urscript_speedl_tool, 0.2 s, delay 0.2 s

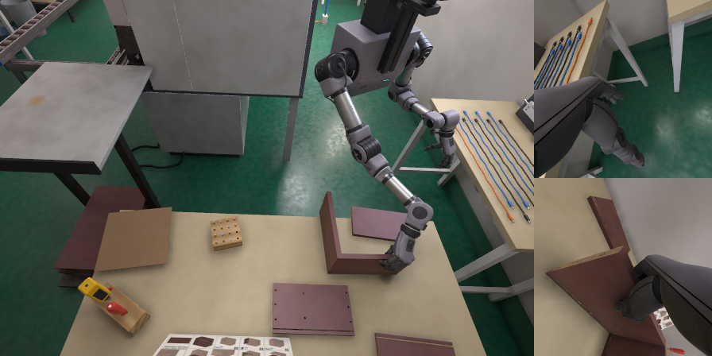R 474 967 364, -50 86 -1, 2 0 -100, 11, tips 15 33 124, 22 59 125, 5 59 125, -12 59 122, -31 60 109. L 913 1028 947, -11 98 18, -53 -21 82, 96, tips 15 12 123, 26 -104 125, 5 -106 125, -16 -106 122, -40 -102 103. Base. Camera 1855, 3 79 61, 100 -3 0

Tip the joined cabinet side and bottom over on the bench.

speedl(in_tool([0.000, 0.000, 0.000, 0.00, 0.00, 0.00]), a=5) # right
rq_move(222) # right
set_thumb([-0.010, -0.086, 0.025]) # right
set_index([0.005, 0.050, 0.015]) # right
set_middle([0.000, 0.030, 0.010]) # right
set_ring([0.000, 0.015, 0.005]) # right
set_little([0.019, 0.014, 0.001]) # right
speedl(in_tool([0.000, 0.000, 0.000, 0.00, 0.00, 0.00]), a=5) # left
rq_move(0) # left
set_thumb([0.000, 0.000, 0.000]) # left
set_index([0.000, 0.000, 0.000]) # left
set_middle([0.000, 0.000, 0.000]) # left
set_ring([0.000, 0.000, 0.000]) # left
set_little([0.000, 0.000, 0.000]) # left
set_base([0.000, 0.000, 0.00])
